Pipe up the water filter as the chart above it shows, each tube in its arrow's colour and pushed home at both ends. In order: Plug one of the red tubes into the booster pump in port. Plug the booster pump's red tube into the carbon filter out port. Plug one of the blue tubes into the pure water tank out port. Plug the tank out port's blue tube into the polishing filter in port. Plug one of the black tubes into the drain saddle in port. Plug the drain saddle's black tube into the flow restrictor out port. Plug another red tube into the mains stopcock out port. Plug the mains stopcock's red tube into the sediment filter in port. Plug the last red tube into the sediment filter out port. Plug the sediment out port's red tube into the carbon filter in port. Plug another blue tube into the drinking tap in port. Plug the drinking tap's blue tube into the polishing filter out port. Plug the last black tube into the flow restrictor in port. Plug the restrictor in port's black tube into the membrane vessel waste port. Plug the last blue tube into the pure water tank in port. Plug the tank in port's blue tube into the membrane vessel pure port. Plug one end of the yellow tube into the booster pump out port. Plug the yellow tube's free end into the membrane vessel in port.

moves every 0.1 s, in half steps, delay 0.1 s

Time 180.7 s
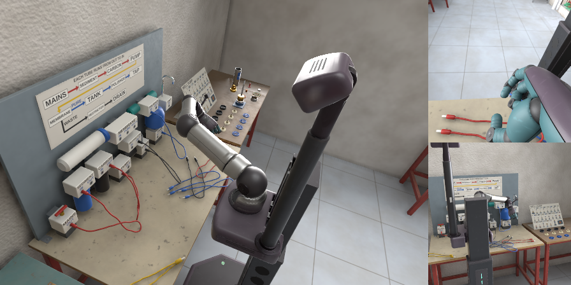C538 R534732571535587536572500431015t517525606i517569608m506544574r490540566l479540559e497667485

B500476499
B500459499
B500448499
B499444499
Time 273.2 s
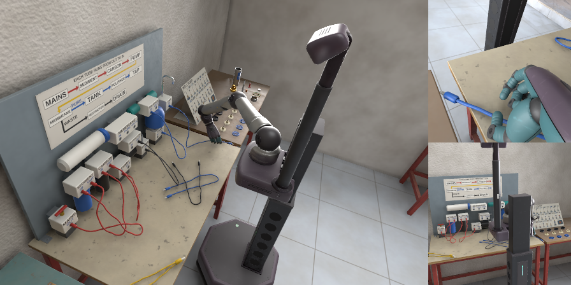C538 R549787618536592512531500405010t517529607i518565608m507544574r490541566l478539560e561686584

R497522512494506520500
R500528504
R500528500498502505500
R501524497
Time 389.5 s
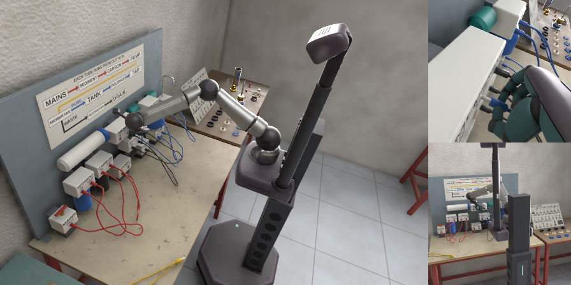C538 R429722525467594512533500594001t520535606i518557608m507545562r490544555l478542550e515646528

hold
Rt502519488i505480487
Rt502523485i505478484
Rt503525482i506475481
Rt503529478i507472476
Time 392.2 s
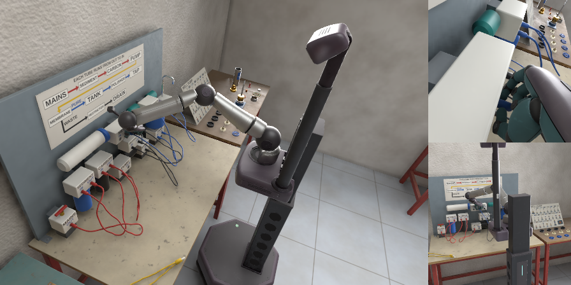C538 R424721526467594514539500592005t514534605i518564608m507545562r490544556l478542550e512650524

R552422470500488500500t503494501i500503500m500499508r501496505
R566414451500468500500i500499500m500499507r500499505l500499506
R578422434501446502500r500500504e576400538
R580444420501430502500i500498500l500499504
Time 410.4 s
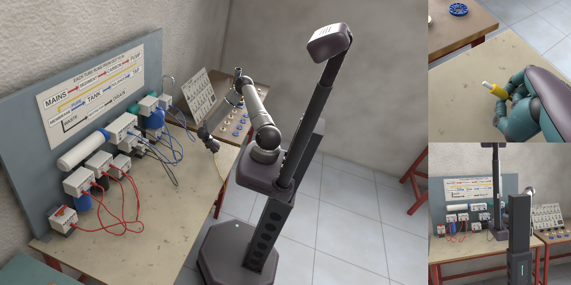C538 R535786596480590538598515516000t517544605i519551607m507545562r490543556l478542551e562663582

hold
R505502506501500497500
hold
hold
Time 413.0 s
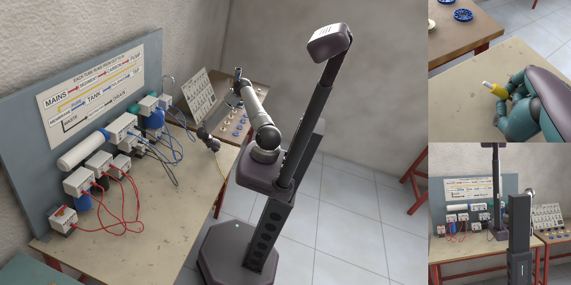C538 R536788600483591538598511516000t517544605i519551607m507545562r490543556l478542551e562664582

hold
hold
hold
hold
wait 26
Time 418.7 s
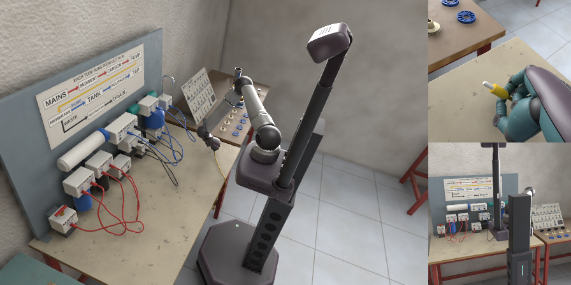C538 R533782599478589540597516519000t517544605i519551607m507545562r490543556l478542551e563658581

R461402487505490522500
R460400485505490522500
R460398481505490522500
R463400477505492520500
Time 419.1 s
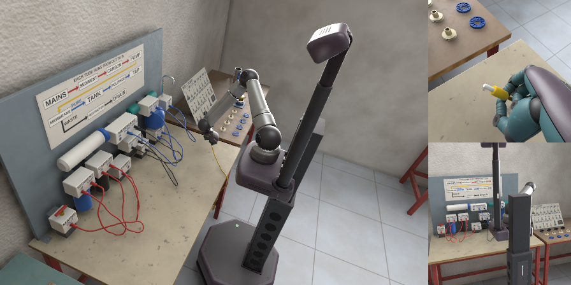C538 R527767597466585541593526524000t517544605i519551607m507545563r490543556l478542551e568646577

R463400473505492520500
R464398470504494518500e531426462
R466398469505494515500e532428459
R469398466504494514500
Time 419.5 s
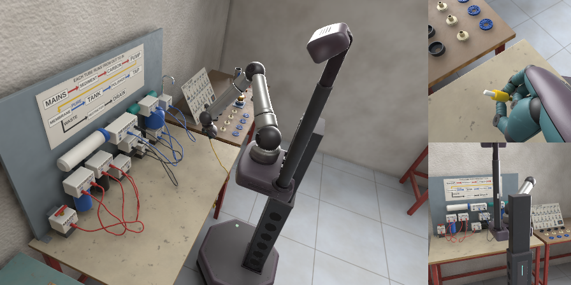C538 R521751593456580541590534528000t517544605i519551607m507545563r490543556l478542551e572634571

R471398465504494514500
R472398462501494513500
R475398463500494511500
R476398462500494509500
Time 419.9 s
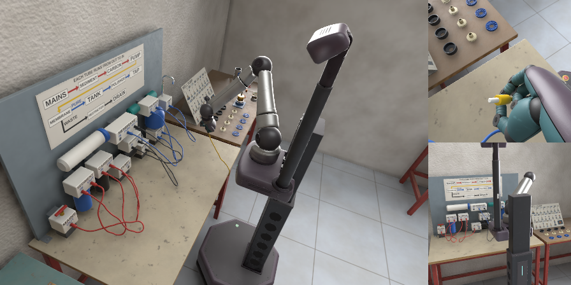C538 R516736588450576541586540531000t517544605i519551607m507545563r490543556l478542551e577623563

R477396464501496508500e535440442
R479394468501496508500
R480394470501496506500
R481392473501494506500
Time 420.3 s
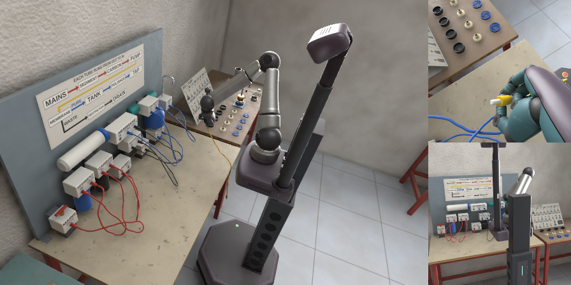C538 R512720583446574540584543533000t517544605i519551607m507545563r490543556l478542551e582614554

R482392475500494504500
R484390479502494504500
R485390482501494502500e540460434
R487388486501494502500
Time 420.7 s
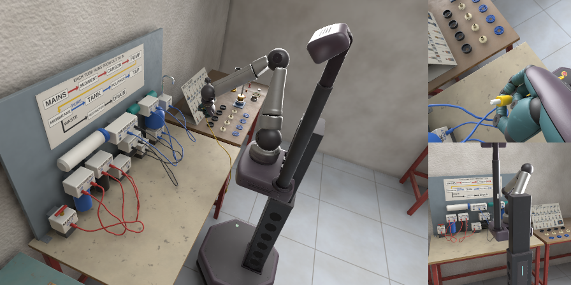C538 R509704580443573539582545536000t517544605i519551607m507545563r490543556l478542551e588606543

R489388490
R488388492500494500500
R489388494500494500500
R489388496500492500500
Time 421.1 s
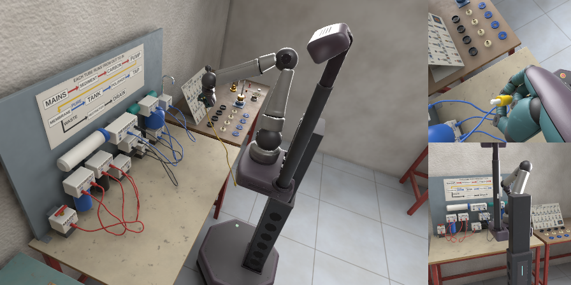C538 R507687578442573537581545538000t517544605i519551607m507545563r490543556l478542551e594602534

R491388500500492500500
R492388501
R492388501500494500500
R493388503499494498500
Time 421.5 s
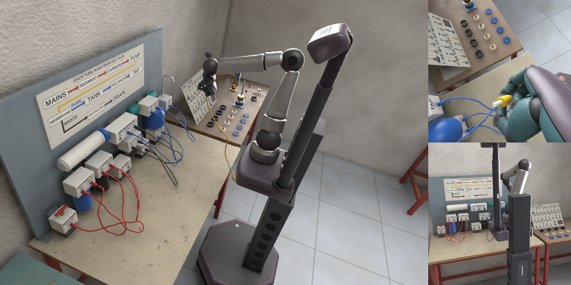C538 R506670578441573535580545541000t517544605i519551607m507545563r490543556l478542551e597600527

R495390502499492498500
R495406504
R497428503
R499456503502498499500
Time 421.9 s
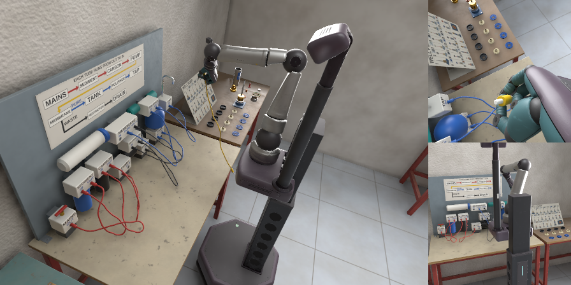C538 R505655579441573533578544543000t517544605i519551607m507545563r490543556l478542551e599600526

Rt505520484i505479483m500500501r500500501l500500501
hold
Rt505519485i505480484m500499502r500499502l501499502
hold
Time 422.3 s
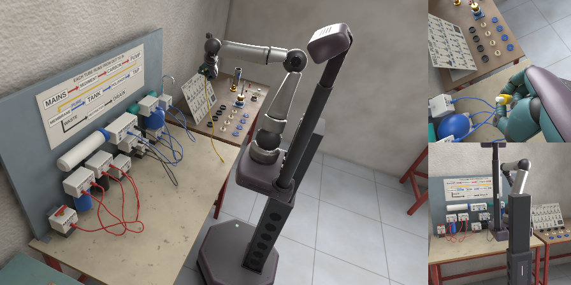C538 R504653579441574533578544544000t517543605i519551607m507545564r490543557l478541552e599599526

Rt505523480i506477479
Rt507528473i508472470m500501499r499501498l500501499
Rt507529473
hold
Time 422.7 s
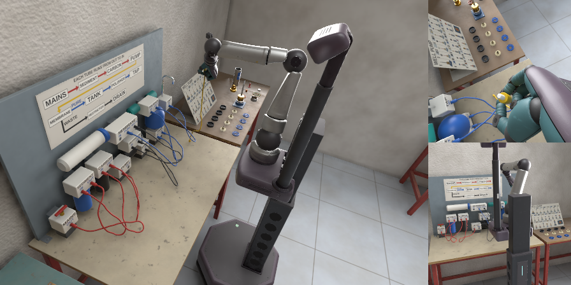C538 R504653579441573533578544544000t517544605i519551607m507545564r490543556l478542551e599599526

Ri508471470r500500499
Rt506525477i507472474m500500499l500500499
Rt506522481i507475478m500501497r500501498l500501498
Rt505519485i506477482
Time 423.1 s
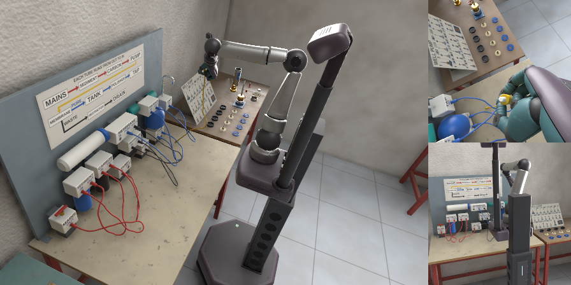C538 R504653579441573533578544544000t517544605i519552608m507546562r490543555l478542550e599599526

Rt504515488i504481486r500501498l500501499
Rt504518485i505479483m500499500r500500499
Rt505522482i506477480m500499501r500500501l501499501
Rt506525479i507475476m500499502
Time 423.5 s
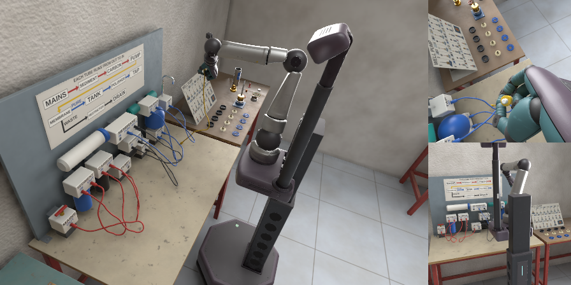C538 R504653579441573533578544544000t517543606i519551608m507545561r490544554l478543549e599599526

Rt506527476i507473473
Rt507529472i508471469
Ri508471470
hold
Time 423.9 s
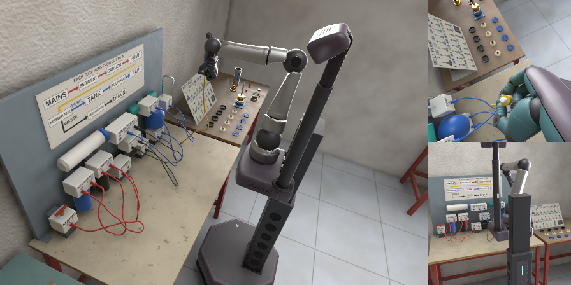C538 R504653579441573533578544544000t516544606i519551608m507545562r490544555l478542550e599599526

Rt507527474i508471471
Rt506524478i507473475m500501499r500500499
Rt506521482i506476479m500501498r500501498l500501499
Rt505518486i505479483
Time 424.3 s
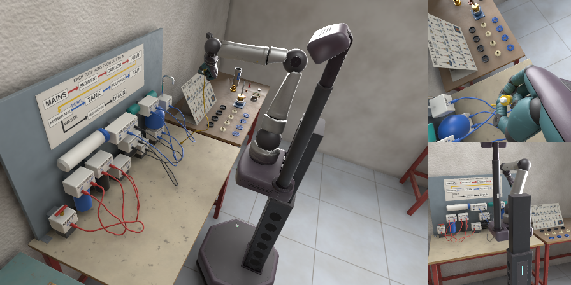C538 R504653579441573533578544544000t516544606i519551608m507546561r490544555l478542550e599599526

R509500500499502498500t504515488i504481486
R524500500498510496500t505519485i505479483m500499501r500500501l500500501
R544500500498520495500t506522482i506477479
R565502499498532490500t506525479i506475476r500499501l501499501
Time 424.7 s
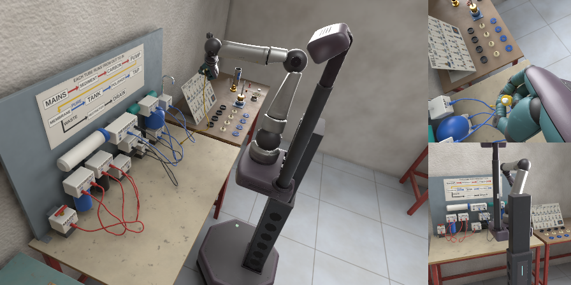C538 R507653579443574535581543541000t516543606i519551608m507545561r490544555l477543550e599599525

R578504493497540488500t507527476i507473473m500500501
R581506485496546486500t508529472i508471469
R574508475494550487500
R566512466493550485500
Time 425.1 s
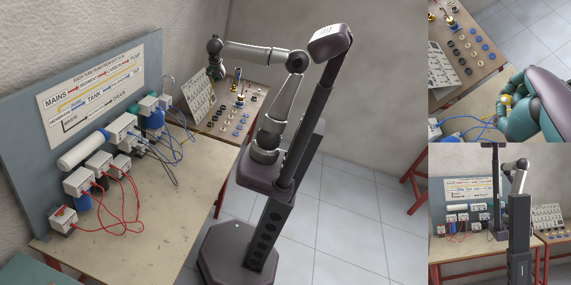C538 R519654578456578544590538521000t516544606i519551608m507545562r490543555l478542550e599598519

R558514454492552486500
R550516440492550486500e473492470
R542520424491546489500e483496481
R532526405493532490500e499498492
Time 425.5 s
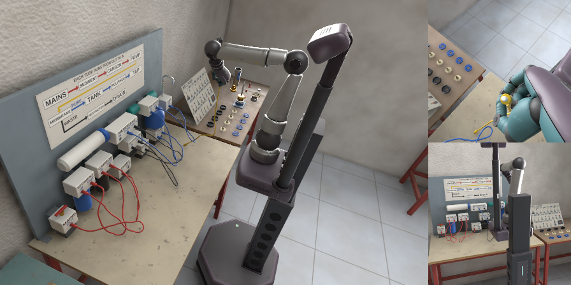C538 R527656570474583550595532495000t516544606i519551608m507545562r490543555l478542550e595597514

R518530395494514492500e518506525
R503530395500490496500e532512551
R492526405503470501500e538518564
R483522420506456504500
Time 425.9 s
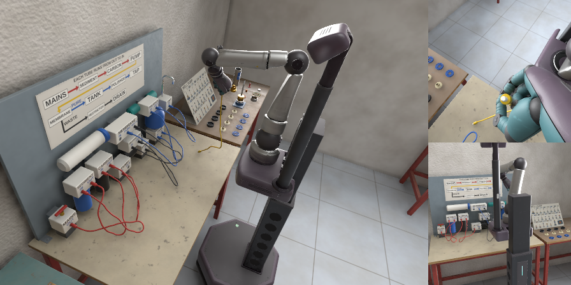C538 R528661554478584550595529494000t516544606i519551608m507545562r490543555l478542550e599598519

R478518433505450506500
R474516442506450508500
R472514449506448508500
R472512453506448508500e516518545
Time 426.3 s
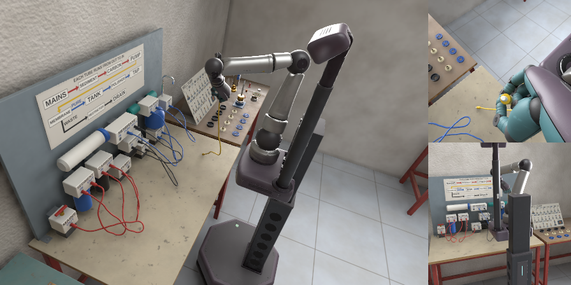C538 R524664545462581545593532519000t516544606i519551608m507545562r490543555l478542550e603601528

R471512456504448509500e515518544
R471512456504448509500e513518543
R473512460502452510500e510518542
R478510466501460508500
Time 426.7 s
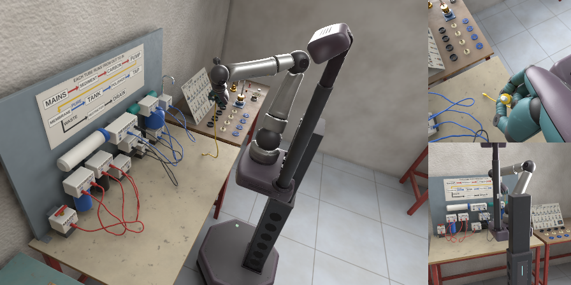C538 R519666538448578535582536544000t516544606i519551608m507545562r490543555l478542550e605603534

R485506476501470506500
R492502486
hold
R499500498
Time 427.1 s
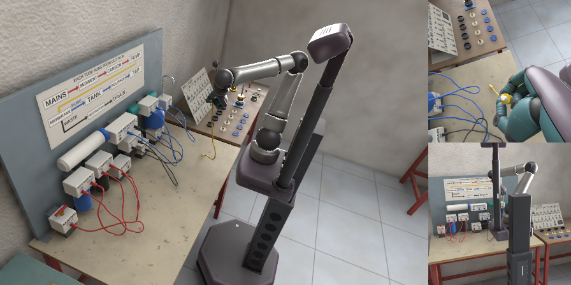C538 R517666534442576528575537554000t516544606i519551608m507545562r490543555l478542550e605605538

hold
hold
hold
hold
